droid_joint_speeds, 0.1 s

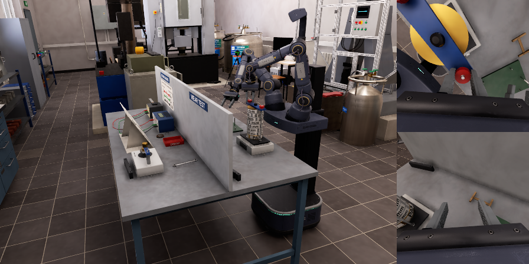R joints 60 32 60 132 16 -10 105, 470 -158 249, 67 47 -57, 57 -82 0, 59. L joints -42 24 -7 103 -15 66 -86, 372 26 320, 0 0 -100, 78 -62 0, 29. Torso joints 577. Base. Camera 1308 1755 848, -29 -89 -36, -95 32 -4

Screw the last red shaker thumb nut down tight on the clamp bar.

[0.00, 0.00, 0.00, 0.00, 0.00, 0.00, 0.00, 0.46, 0.39, 0.03, 0.46, -0.05, -0.12, 0.10, -1.98, 1.00, 0.000, 0.000, 0.000, 0.00]
